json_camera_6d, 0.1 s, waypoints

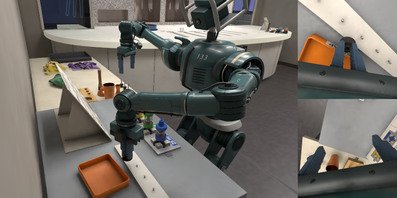R -115 -161 1132, -3 91 41, -44 36 -82, 100. L -76 195 755, -2 91 41, 84 24 -49, 13. Base. Camera 548, 3 -91 -41
{"right": {"position": [-0.115, -0.161, 1.132], "rotation": [0.896, 0.206, -0.393, -0.443, 0.357, -0.822], "gripper": 0.100}, "left": {"position": [-0.076, 0.195, 0.755], "rotation": [0.549, -0.332, 0.767, 0.835, 0.240, -0.494], "gripper": 0.013}, "base": [0.000, 0.000, 0.000]}

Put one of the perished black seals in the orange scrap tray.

{"right": {"position": [-0.115, -0.161, 1.131], "rotation": [0.898, 0.206, -0.388, -0.438, 0.356, -0.825], "gripper": 0.100}, "left": {"position": [-0.125, 0.217, 0.700], "rotation": [0.550, -0.324, 0.770, 0.835, 0.241, -0.495], "gripper": 0.008}, "base": [0.000, 0.000, 0.000]}
